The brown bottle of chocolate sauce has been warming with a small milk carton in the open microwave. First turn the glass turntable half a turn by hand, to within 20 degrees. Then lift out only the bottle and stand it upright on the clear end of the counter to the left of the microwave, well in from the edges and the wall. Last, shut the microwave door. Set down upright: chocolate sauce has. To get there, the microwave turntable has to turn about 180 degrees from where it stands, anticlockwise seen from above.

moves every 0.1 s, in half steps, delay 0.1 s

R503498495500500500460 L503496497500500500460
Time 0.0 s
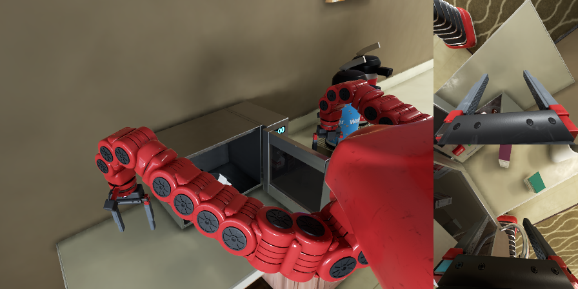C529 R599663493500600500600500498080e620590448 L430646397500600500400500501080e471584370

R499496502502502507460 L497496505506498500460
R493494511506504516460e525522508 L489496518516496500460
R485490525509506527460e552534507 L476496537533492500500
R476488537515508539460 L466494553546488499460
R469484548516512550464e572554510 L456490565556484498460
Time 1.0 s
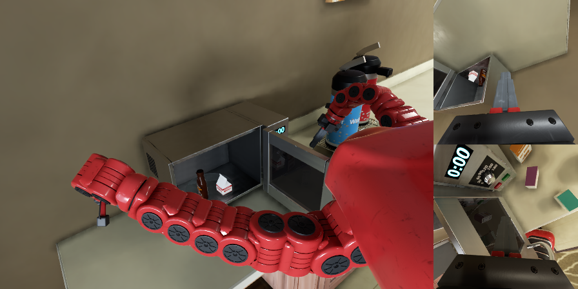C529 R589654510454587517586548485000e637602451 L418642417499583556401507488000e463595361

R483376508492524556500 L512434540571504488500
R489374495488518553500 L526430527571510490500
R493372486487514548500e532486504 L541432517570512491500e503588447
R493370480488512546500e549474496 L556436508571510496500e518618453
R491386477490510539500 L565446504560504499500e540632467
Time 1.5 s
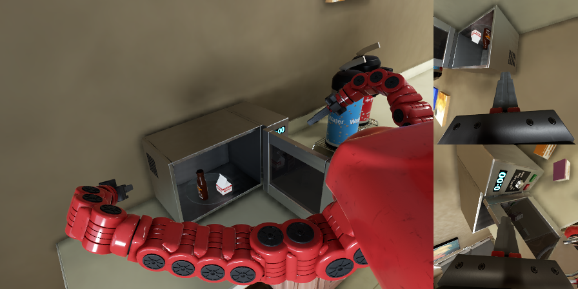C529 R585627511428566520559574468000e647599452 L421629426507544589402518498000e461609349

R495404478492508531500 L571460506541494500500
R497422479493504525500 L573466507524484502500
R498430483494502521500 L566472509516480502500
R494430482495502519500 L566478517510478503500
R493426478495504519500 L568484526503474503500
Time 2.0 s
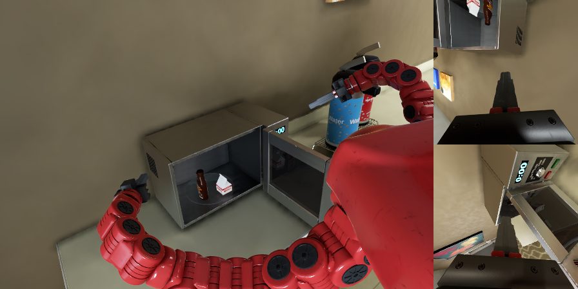C529 R583608508416551521541583461000e654596451 L435621428498521598402517494000e472635348

R493420471495504519500 L571486535497470503500
R495410466494504521500 L576490549492468506500
R495398457494504521500 L580492566488468513500e571524578
R494396453494506521500 L579496585484476523500e558510573
R494404453495506517500 L576502598478484527500e547498574
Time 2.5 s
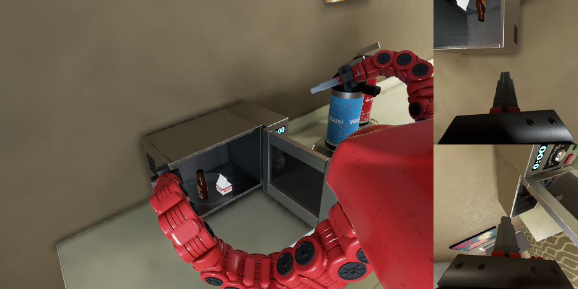C529 R582589501411539522527586456000e657593449 L450620438474524593405510470000e488645363

R494422459496504514500 L567502606475496531500e530480582
R496442468497502510500 L560506611472502530500e521466588
R499466481498502506500 L549508606469510525500e510458587
L541506595468514519500e503450585
L530506574474514512500e501456575
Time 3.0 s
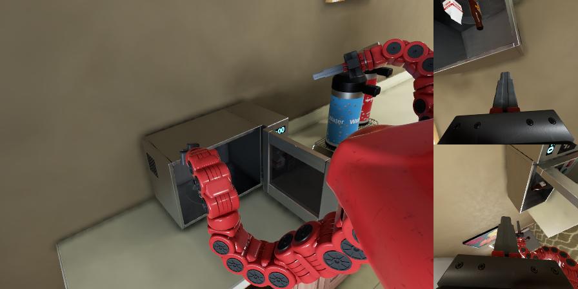C529 R580576494408532524518587453000e658589447 L464622464467538586406482472000e495639384

L521504553480510507500e499464558
L513500528488506505500e502480533
R503496495e497502505 Le498490516
hold
hold
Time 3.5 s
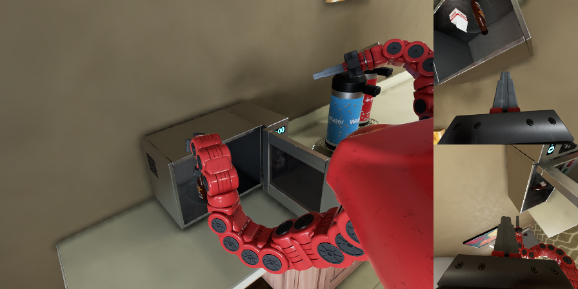C529 R580576494408532524518587453000e658589447 L466622472469545584405476478000e495634391

L502498499
hold
R503498497
R503496495 L503496495
R504496493 L503494495
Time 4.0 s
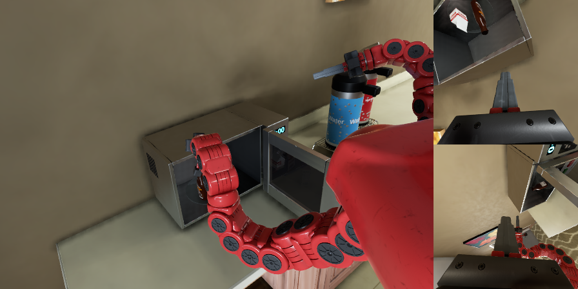C529 R580576494408532524518587453000e658590447 L467622472469545584405476478000e495634391

L503494495
hold
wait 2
R503500497 L503500497
R503506497e499506502 L503506497e501508504
R503516497e499516502 L503516497e501516504
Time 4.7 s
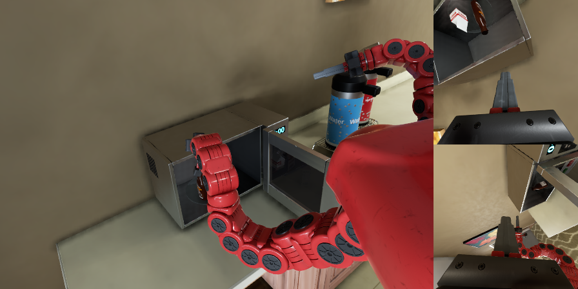C529 R580576494408532524518587453000e658590447 L467622471469545584405476478000e495634391

R503526497e499526502 L503526497e501528504
R503536497e499536502 L502536499e501538504
R503546497e499548502 L502546499e501548504
R503556497e499556502 L502554499e501554502
R503556497e499556502 L503554497e501556502
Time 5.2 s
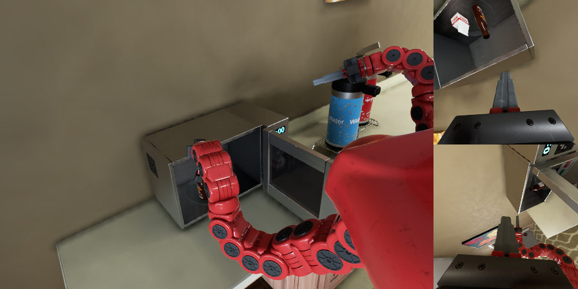C529 R581582494408532524518587453000e658597447 L467629471469545584405476478000e495641390

R503554497e499554502 L503554497e501554502
R502546499e499546502 L503546497500500500500e501548504
R503544497e499546502 L503544497e501546504
R503544497e499544502 L503542497e501544504
R503544497e499544502 L503542497e501546504
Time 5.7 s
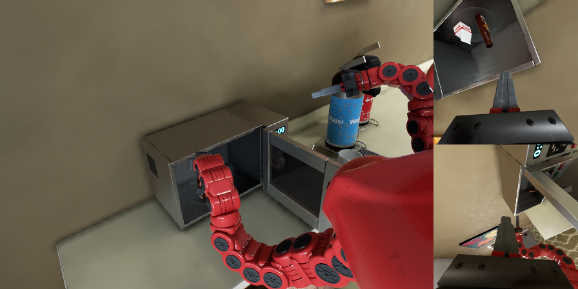C529 R581595494408532524518587453000e658611447 L467642471469545584405476478000e495654390

R502546499e499546502 L503544497e501548504
R502546499e501546502 L503546497e499548504
R503542497e499542502 L501542498e499544504
R503544497e499544502 L501544498e501546504
R503542497e499544502 L503540497e500544506
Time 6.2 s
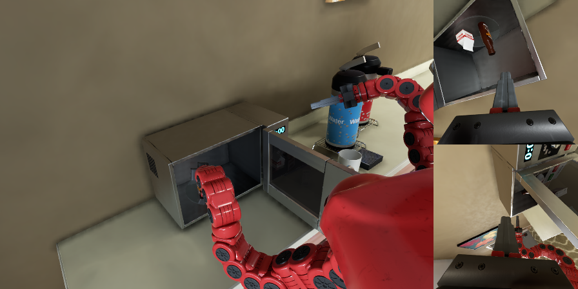C529 R580605494408532524518587453000e658619447 L467651471469545584405476478000e495663390

R503542497e499544502 L503542497e501546504
R503542497e499544502 L503540497e499544504
R503548497e499548502 L502548499e499550502
R501550496e499552502 L502550499e501552502
R503542497e500544500 L502542499e501546504
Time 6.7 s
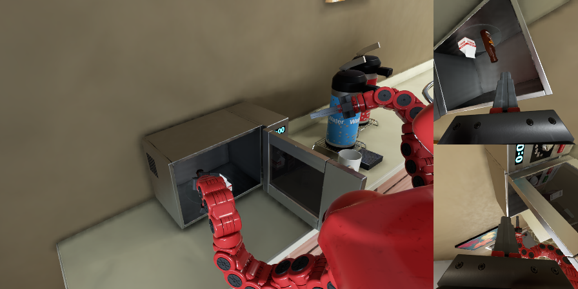C529 R581615494408532524518587453000e658629447 L467662471469545584405476478000e495673390

R503544497e500546500 L503544497e501548504
R503548497e502548501 L501546496e499550504
R501550496e499552502 L501550496e501554502
R503544497e499546502 L501544498e501546504
R503540497e499542502 L502540499e501542504
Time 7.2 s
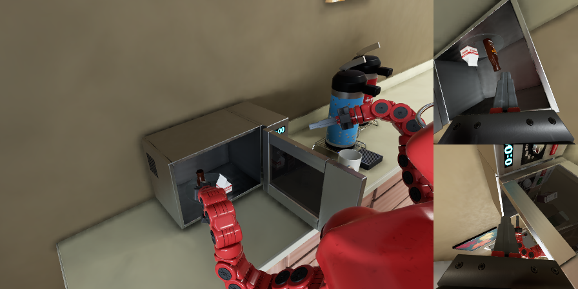C529 R580626494408532524518587453000e658640447 L467673471469545584405476478000e495684390

R503540497e499540502 L502538499e499542504
R502544499e499544502 L503542497e499546504
R502550499e499550502 L503548497e499552504
R502552499e499552502 L502552499e501554502
R501548496e500550500 L502548499e501550502
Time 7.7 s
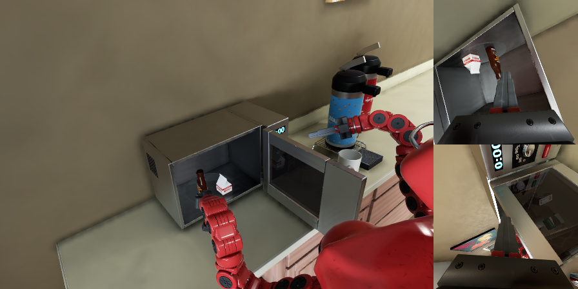C529 R581636494408532524518587453000e658650447 L467683471469545584405476478000e495694390

R503538497e502540501 L502540499e499544504
R503530497e502530501 L503528497e498536508
R503518497 L501518496
R503508497
hold
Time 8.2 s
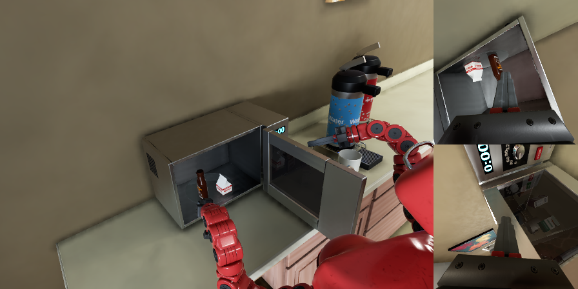C529 R581645494408532524518587453000e658659447 L467692471470545584405476478000e495703391

hold
hold
hold
L495502517496500499500
L488508538495498497500
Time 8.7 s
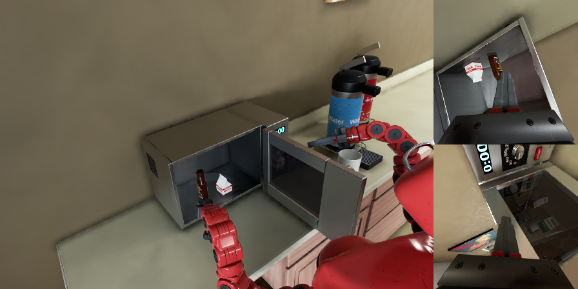C529 R581645494408532524518587453000e658660447 L467692471469545584405476478000e495704391

L479514567491496496500
L472520586491492496500
L465528603493488496500
L463536610495484497500
L461544612497484495500
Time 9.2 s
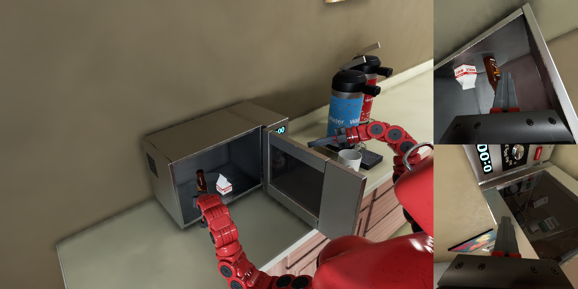C529 R581645494408532524518587453000e658660447 L460697488468552579405479476000e496699403

L462548608497486495500
L464554598498488493500
L470552585498492491500
L481550565500496492500
L490542545502498494500
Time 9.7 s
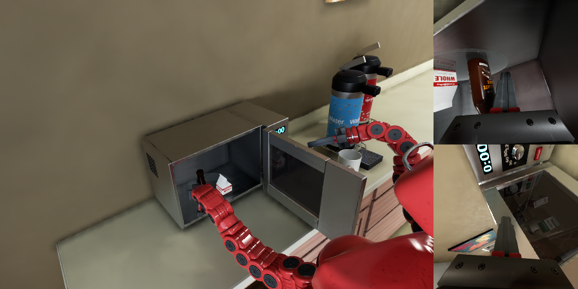C529 R581645494408532524518587453000e658660447 L452709511466556575406484469000e503694423

L499536527501498496500
L502530515503498497500
L502528507
L502526501502500499500
hold
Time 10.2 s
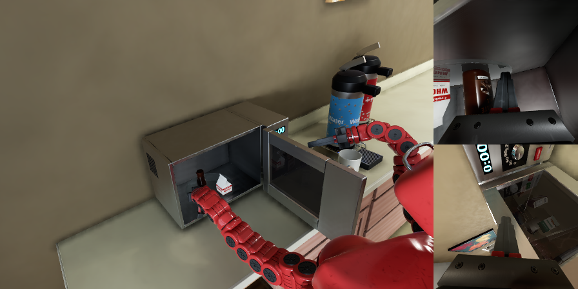C529 R581645494408532524518587453000e658660447 L451718516467557575406488468000e503694427

L501504498
hold
hold
L513504489495498495500
L527504476490496489500
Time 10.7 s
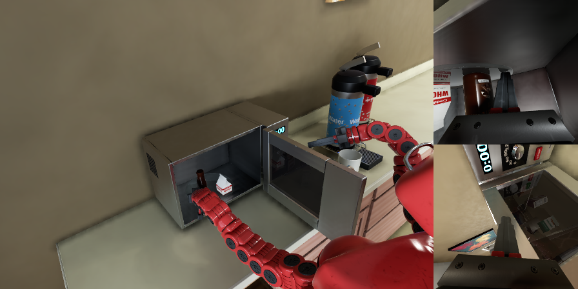C529 R581645494408532524518587453000e658660447 L451718516467556576406488469000e503696427

L546506465486492484500
L560506462482492483500
L569506466482492483500
L574506472483494485500
L575506482487494488500
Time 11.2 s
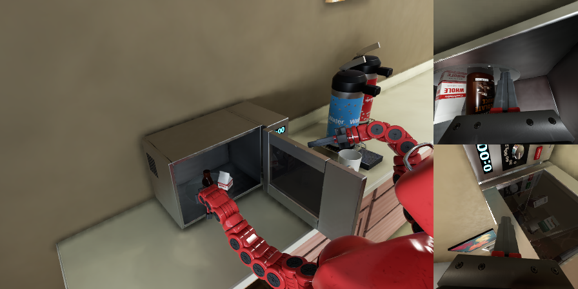C529 R581645494408532524518587454000e658660447 L462718509470567568407494464000e507696426

L579506490490496491500
L579506500491496494500
L579506508493496494500
L576506516
L572506525497498495500
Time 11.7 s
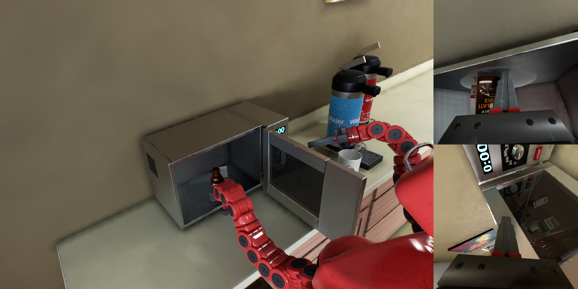C529 R581645494408532524518587453000e658660447 L478719507471573562408497461000e515697428

L568506534
L564506541499498498500
L557506550
L552506555500498500500
L542506561502498499500
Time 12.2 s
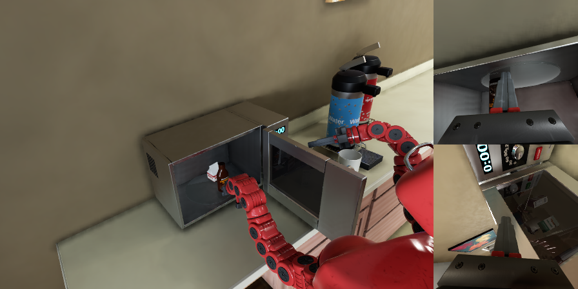C529 R581645494408532524518587454000e658660447 L492719516471573562408498460000e526696435

L535506565504498499500
L526506569506498500500
L517504570510500501500
L508504572514500502500
L500504572516500500500
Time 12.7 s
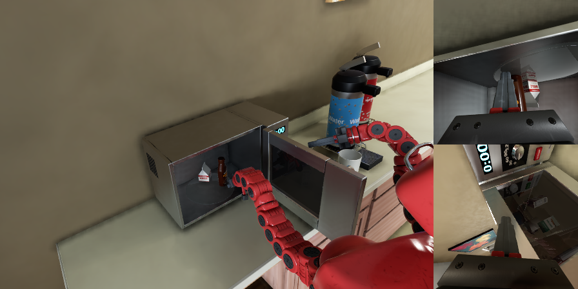C529 R581645494408532524518587453000e658660447 L498719532469569565409499458000e535691444

L490504572520498501500
L485504566523498500500
L484504554521500499500
L488504538516500500500
L496504522
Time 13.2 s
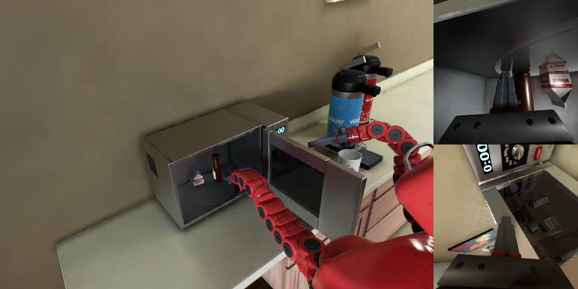C529 R581645494408532524518587453000e658660447 L495718547468557575410505457000e536686449

hold
hold
L509506498499502498500
hold
hold
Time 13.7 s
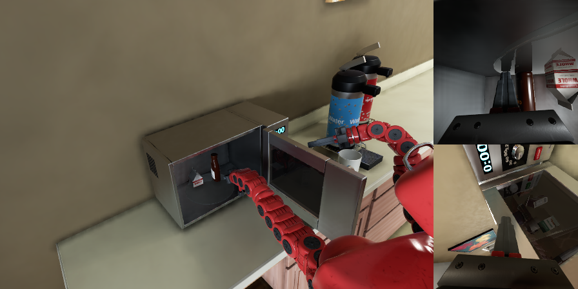C529 R581645494408532524518587453000e658660447 L494718548467555577410506457000e536684450

hold
L513494499505498497500
L522482495513494497500
L536464491518490501500
L540444480521488506540
R502496494 L538426466522486512540
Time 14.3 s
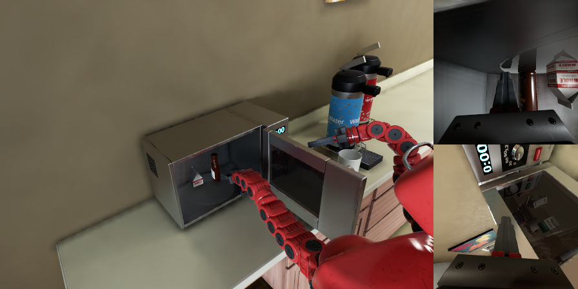C529 R581646494408532524518587453000e658660447 L497716548466551579411509455000e539690448

L529414454523484516540
L503406447525484523540
R501498498 L483406446524486527540
L459404452523488529540
L453414459522490526531
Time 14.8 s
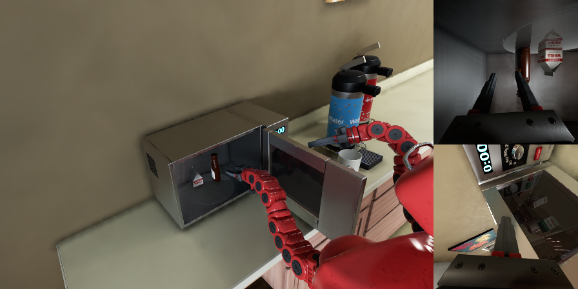C529 R581645494408532524518587453000e658660447 L501699539452532582415506448049e545701441

L454426469519492522500
L466448479512494516500
L481472487
L490488491503498503500
L497496495
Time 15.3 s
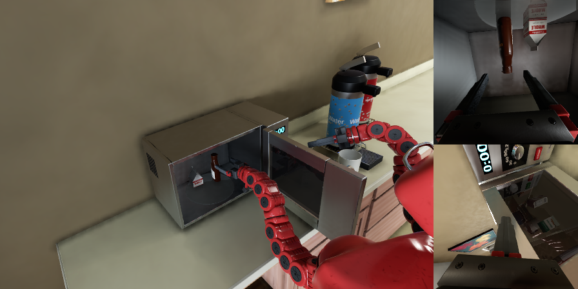C529 R581645494408532524518587453000e658660447 L493685533444515582417500444080e542703437

hold
hold
L488500513499502502493
L476502529499506502500
L463504548500510500500
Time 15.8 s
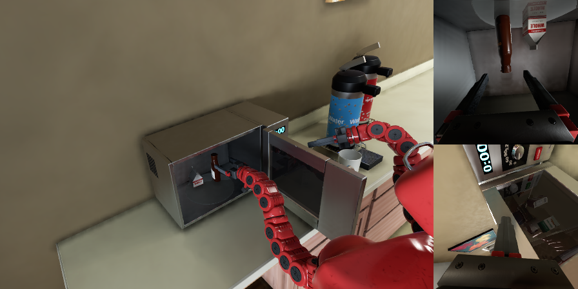C529 R581645494408532524518587453000e658660447 L491685535445514582417499444075e541702438

L461500556502512501493
L462502558502512501500
L467504555500512500493
L470504552500512500500
L472500551500512500497
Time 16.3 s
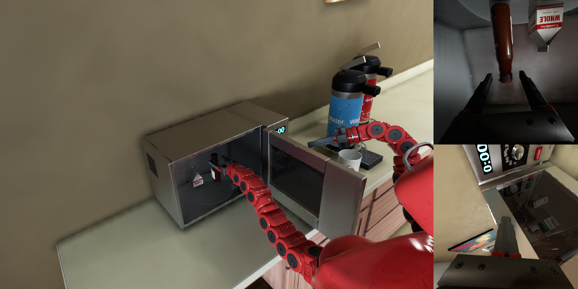C529 R581645494408532524518587453000e658660447 L483687547451514586413500450061e537695444

L478502544502512501500
L484496537502510501500
L491496520e470440511
L498494508500504500500e482458506
Le491488502
